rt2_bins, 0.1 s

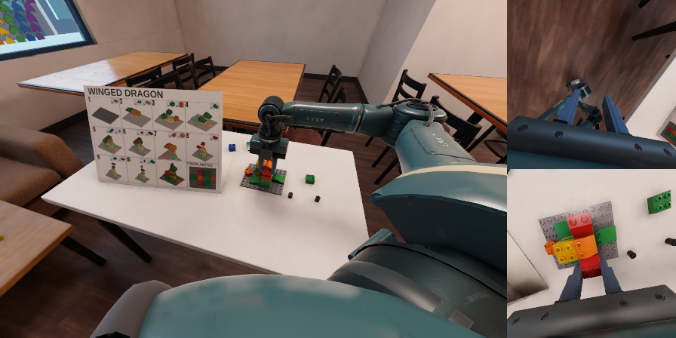R 453 -298 89, 0 0 -100, -72 -69 0, 30. L 307 338 246, 0 0 -100, 82 -58 0, 40. Base. Head -30 44. Camera 101 -41 502, 63 -36 -69, -50 -87 0

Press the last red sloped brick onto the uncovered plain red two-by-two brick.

0 128 128 127 128 128 128 255 128 128 128 128 128 128 163 128 128 128 128 128
